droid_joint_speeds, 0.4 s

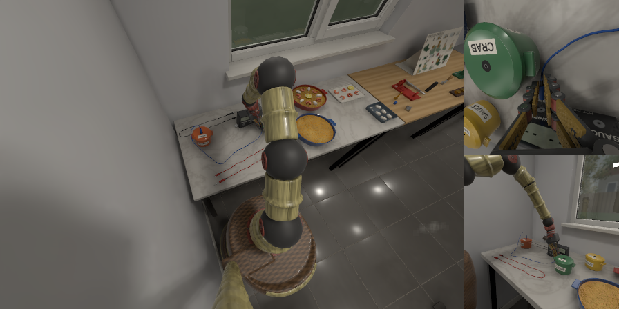R joints 18 40 15 88 -38 37 14, 633 -298 45, -2 -38 -93, 2 93 -38, 9. Torso joints 272. Camera 42 162 887, 46 -20 -86, -39 -92 0

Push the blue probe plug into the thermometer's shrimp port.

[0.00, 0.02, -0.02, -0.04, 0.02, 0.03, -0.03, 1.00, 0.000]
